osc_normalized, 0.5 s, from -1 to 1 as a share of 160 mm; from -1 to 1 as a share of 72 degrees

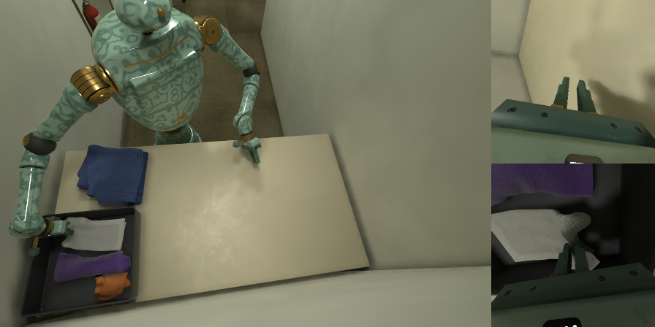R 232 -661 67, 7 12 -99, -57 -81 -14, 8. L 502 171 84, 74 -14 -66, -67 1 -75, 16. Base. Camera 782 -304 1186, -25 35 -90, 67 73 10

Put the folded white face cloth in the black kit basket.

[-0.009, -0.019, -0.049, -0.023, 0.013, 0.000, 0.91, 0.000, 0.000, 0.000, 0.000, 0.000, 0.000, 0.70, 0.000, 0.000, 0.000]
